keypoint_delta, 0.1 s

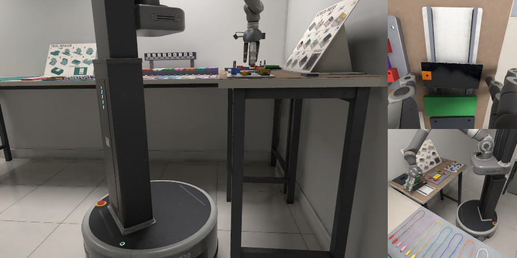R 315 19 1456, 0 100 1, 14 -1 99, 152, tips 0 -93 176, 30 122 159, 0 90 178, -30 125 157. Base. Camera 909, -1 26 97, 100 2 0

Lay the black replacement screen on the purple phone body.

R500513500502501500501500500t500500500i500503497r500500501 B500500500
